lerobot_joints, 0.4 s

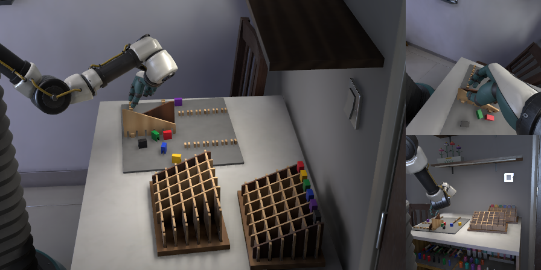R joints 32 20 75 64 -100 -43, 492 -233 135, -30 26 -92, 55 83 6, 16, tips 15 31 124, 23 62 125, 7 62 125, -10 41 66, -21 39 59. Torso joints 442. Base. Camera -383 -1709 1067, 52 67 -53, 79 -62 -1
{"j1.pos": 31.6, "j2.pos": 20.0, "j3.pos": 74.7, "j4.pos": 64.3, "j5.pos": -100.5, "j6.pos": -42.9, "grip.pos": 16, "thumb_x.pos": 15.1, "thumb_y.pos": 31.5, "thumb_z.pos": 124.3, "index_x.pos": 23.4, "index_y.pos": 62.0, "index_z.pos": 125.0, "middle_x.pos": 6.8, "middle_y.pos": 62.0, "middle_z.pos": 125.5, "ring_x.pos": -9.6, "ring_y.pos": 40.5, "ring_z.pos": 65.9, "little_x.pos": -21.0, "little_y.pos": 39.0, "little_z.pos": 59.4, "t1.pos": 441.9, "forward.pos": 0.0, "left.pos": 0.0, "turn_left.pos": 0.0}

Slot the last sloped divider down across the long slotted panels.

{"j1.pos": 31.8, "j2.pos": 18.7, "j3.pos": 68.4, "j4.pos": 61.8, "j5.pos": -97.3, "j6.pos": -47.7, "grip.pos": 17, "thumb_x.pos": 15.7, "thumb_y.pos": 30.7, "thumb_z.pos": 124.4, "index_x.pos": 23.4, "index_y.pos": 62.0, "index_z.pos": 125.0, "middle_x.pos": 6.8, "middle_y.pos": 62.1, "middle_z.pos": 125.4, "ring_x.pos": -9.7, "ring_y.pos": 40.6, "ring_z.pos": 65.5, "little_x.pos": -20.8, "little_y.pos": 38.9, "little_z.pos": 59.5, "t1.pos": 441.8, "forward.pos": 0.1, "left.pos": 0.1, "turn_left.pos": 0.0}
